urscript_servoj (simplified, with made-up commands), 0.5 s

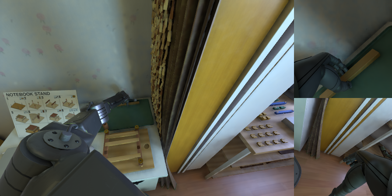R joints -25 38 -33 86 -9 -16 42, 223 -260 612, -9 -3 -100, 95 29 -10, 81, tips 13 -10 103, 18 89 104, 3 90 105, -11 90 102, -24 88 86. L joints 38 42 -46 35 30 -31 53, 558 558 768, 4 4 -100, -73 -69 -5, 20, tips 12 -20 105, 20 -53 106, 5 -53 106, -8 -34 55, -18 -33 50. Torso joints 801. Base. Head 35 45. Camera 117 47 1474, 58 41 -70, 58 -81 0
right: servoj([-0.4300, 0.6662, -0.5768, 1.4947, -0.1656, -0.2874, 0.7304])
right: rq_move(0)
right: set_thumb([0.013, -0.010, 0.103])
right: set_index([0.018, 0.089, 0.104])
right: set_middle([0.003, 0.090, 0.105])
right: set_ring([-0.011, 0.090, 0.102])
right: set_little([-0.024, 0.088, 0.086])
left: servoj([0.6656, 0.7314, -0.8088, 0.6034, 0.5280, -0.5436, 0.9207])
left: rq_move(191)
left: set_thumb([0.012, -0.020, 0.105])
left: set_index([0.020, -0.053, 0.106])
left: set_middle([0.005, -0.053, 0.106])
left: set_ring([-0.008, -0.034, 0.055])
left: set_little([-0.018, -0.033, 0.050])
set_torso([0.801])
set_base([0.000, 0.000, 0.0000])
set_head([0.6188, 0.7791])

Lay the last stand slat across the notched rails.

right: servoj([-0.4300, 0.6666, -0.5771, 1.4961, -0.1652, -0.2890, 0.7303])
left: servoj([0.6679, 0.7263, -0.8098, 0.5918, 0.5259, -0.5361, 0.9191])
left: rq_move(251)
left: set_thumb([0.014, -0.037, 0.101])
left: set_index([0.019, -0.043, 0.103])
left: set_middle([0.005, -0.045, 0.102])
left: set_ring([-0.008, -0.034, 0.053])
left: set_little([-0.018, -0.033, 0.048])
set_base([0.000, 0.000, 0.0004])
set_head([0.6167, 0.7785])
